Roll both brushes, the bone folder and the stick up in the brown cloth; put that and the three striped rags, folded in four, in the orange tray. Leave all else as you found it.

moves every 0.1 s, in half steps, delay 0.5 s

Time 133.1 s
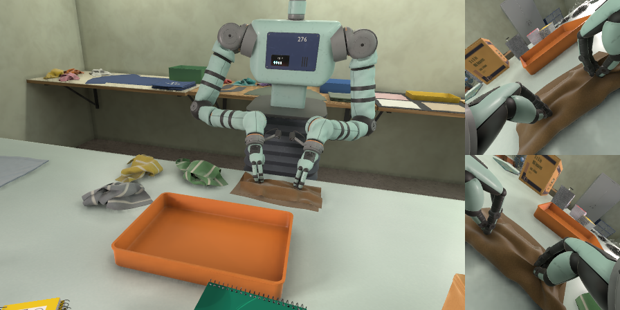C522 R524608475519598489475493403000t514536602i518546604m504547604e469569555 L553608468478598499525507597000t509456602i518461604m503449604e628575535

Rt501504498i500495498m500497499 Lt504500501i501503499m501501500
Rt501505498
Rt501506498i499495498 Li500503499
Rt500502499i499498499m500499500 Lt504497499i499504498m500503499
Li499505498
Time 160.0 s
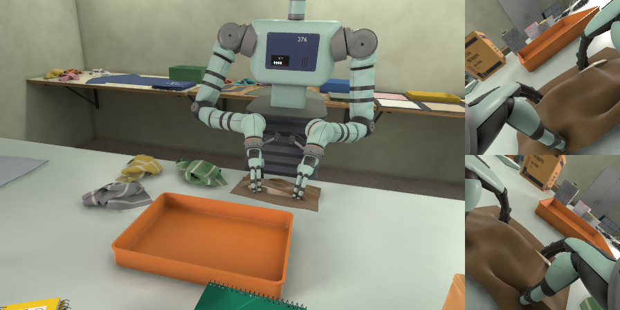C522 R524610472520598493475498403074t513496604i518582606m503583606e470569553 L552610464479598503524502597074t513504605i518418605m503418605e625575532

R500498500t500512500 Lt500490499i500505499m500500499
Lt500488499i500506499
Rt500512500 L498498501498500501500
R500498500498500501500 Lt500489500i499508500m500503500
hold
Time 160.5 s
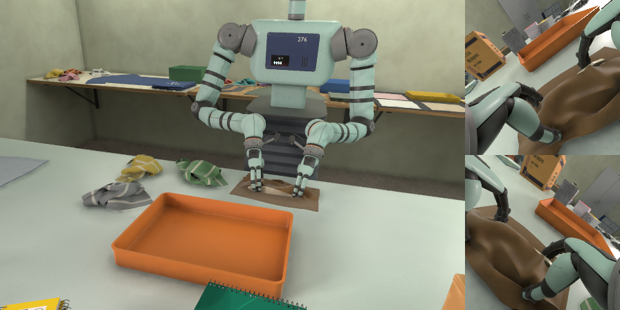C522 R524610472520598493475498403061t513501604i518575606m503575606e470569553 L552610463480598503525502597050t513495605i518430606m503435606e625575531

Li500509500
Lm500503499
L500498500
hold
hold
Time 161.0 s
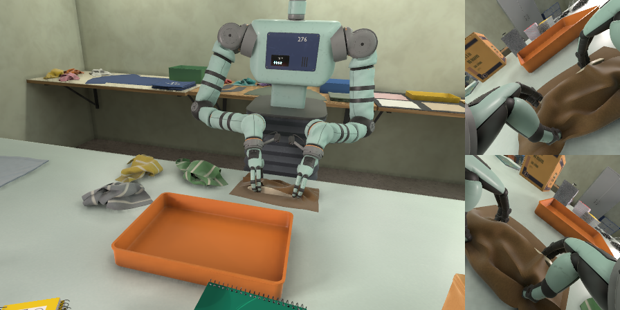C522 R523611472520598492475498403059t513503604i517574606m503575605e470569552 L552611463480598503525503597050t513494605i517429605m503433605e625575531

Lt500488499
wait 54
R500498500504500500500 L500496500504500498500
R499496498508500499500 L500494500508500499500e498498486
R498494496510500498500 L499494498512500497500
R499492498514500497500i500494500e498494479 L499492498514500497500
R499492498517500495500 L499490498516502496500e492496471
R498490496517500495500 L499490498519502494500e498492458
R498490496520500496500 L498490496520500496500e489492463
R498490496520500496500m500495500 L500492496520500496500e482494471
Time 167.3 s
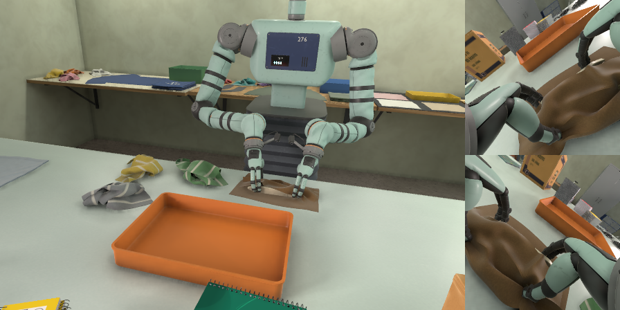C522 R523610472520598496475501403059t513503604i517574606m503574605e470569551 L552610463480598506525500597049t513494604i518429606m503434605e625575530

R501492497520500496500 L501492497519500494500e488492466
R499494498520500496500t500511500 L499492498519500494500e494488459
R499496498517500495500t501511500i500495500 L499494498519500494500t500489499i499509499m500502500e490490465
R500496500517500495500t500508500i500497500 L500494500519500494500m500503500
R500496500520500496500t500508500i500497500 L500494500520500496500t500493500i499507499m500502500
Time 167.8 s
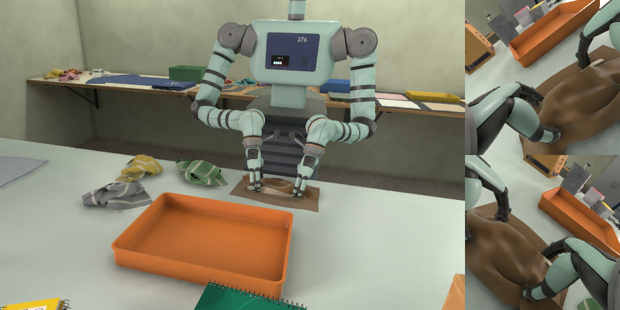C522 R523609471524597509475515404058t513503604i517574606m503574605e470567545 L552609463484597520525485596049t513493604i518429606m503434605e622574522

R500496500520500496500i500497500 L500494500520500496500i500507500e487488469
R500496500522500495500t500508500i500497500m500496500 L500494500521500493500t500493500m501502500e496482458
R500496500522500495500i500497500 L500494500521500493500i500506500m501502500
R500496500521500493500t500507500m500496500 L499494498522500495500t500494499i500506499m500503500
R499496503521500493500t500507500i500498500m500496500 L500494500522500495500t500494499i500506499m500503500
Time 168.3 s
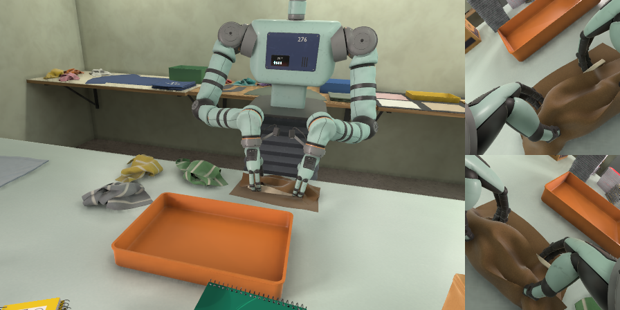C522 R523607470529591529477536410053t513506605i517571606m503573605e472565539 L552607462489591539523464591043t514489604i518432605m503436605e619572514

R499496503520502496500t500507499i500498499m500495499 L500494500519500494500t500494499m500503500e491482467
R500494500518502497500t500507499i500497499 L500494500517500495500i500504500e501478461
R500496500516500496500t500506500i500497500m500495500 L502494499516500496500t499498500i500502500
R500496500514500497500t500505499i500496500m500496500 L502496499514500497500m500502500
R501494502510500498500t500506499i500495500m500496500 L500494500510500498500i500501500
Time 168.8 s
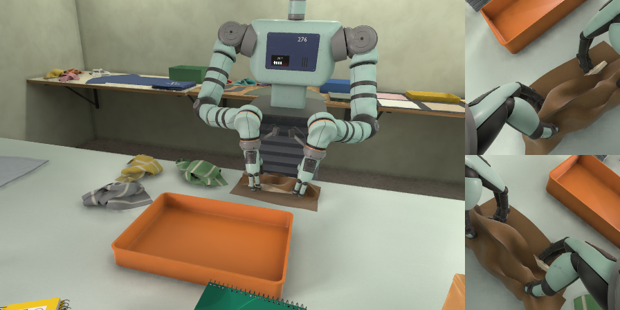C522 R523606470533582546479554419047t513509605i517568606m503571605e475563533 L552606462493582557521446581034t513484604i518437605m504439605e615568506

R501496502506500498500t499500500i500499500m500499500 L499496503507500497500t500499500m500502500
R501496502504500498500 Li500502500
Rt500503500i500498500m500499500 L501496502i500501500
Rt501508499i500494499m500497500 L501496502m500501500
hold
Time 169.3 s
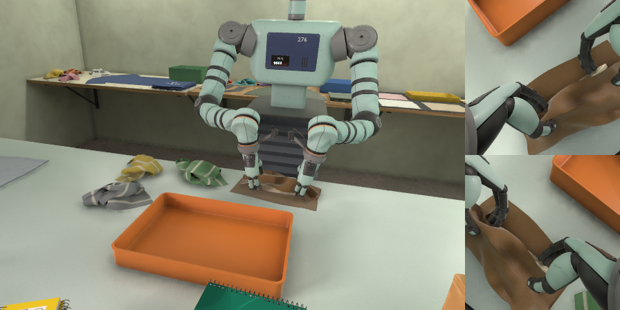C522 R523605470537572559481568429033t513518604i517563605m503564605e476560527 L552605462496572570519432571025t513480604i518442605m504442605e613564498

Rt500497501i500501501m500500501 Lt500501500
Rt499493501m500500501 Lt500503501i500496501m500495501
hold
Lm500496500
hold
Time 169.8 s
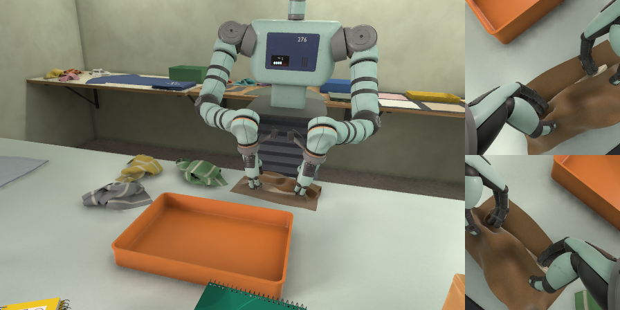C522 R523605470537569562482571432028t513520604i517561605m503562605e477559526 L552605462497569572518429569023t513479604i518444605m504444605e612563497

hold
hold
hold
hold
hold
